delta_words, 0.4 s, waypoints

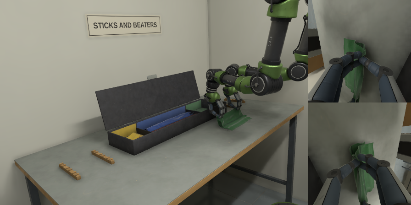R 483 433 1476, 28 91 -30, 63 -41 -66, 0, tips 0 -7 145, 12 4 146, -12 4 147. L 341 434 1342, 28 91 -30, -64 41 65, 0, tips 0 7 145, 12 -3 146, -12 -3 146. Base. Camera 1295, -2 24 97, 100 8 0

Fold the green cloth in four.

R right 14 up 26 near 15 tipnear 3 tipright 3t500530481i500479488m500476487 L right 14 up 26 near 15 tipnear 3 tipright 3t500472482i500522488m500521488 B500500500
